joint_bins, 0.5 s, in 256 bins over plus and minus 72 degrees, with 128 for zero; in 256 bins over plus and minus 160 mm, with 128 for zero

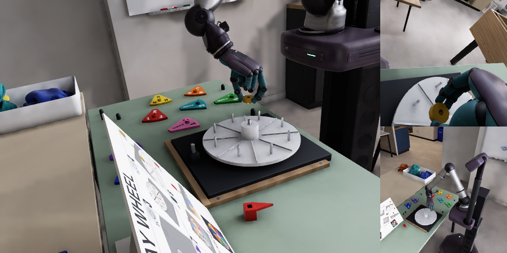R joints 9 38 19 108 19 61 -140, 379 115 125, 0 -1 -100, -71 70 0, 23, tips 15 26 124, 23 65 125, 6 64 125, -10 42 56, -22 41 51. Torso joints 719. Base. Camera 758 813 448, -25 -86 -45, -93 34 -12

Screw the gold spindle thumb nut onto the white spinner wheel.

116 138 128 113 123 133 131 22 128 128 128 128 128 128 128 128 128 128 128 128 128 128 128 128 128 128 128
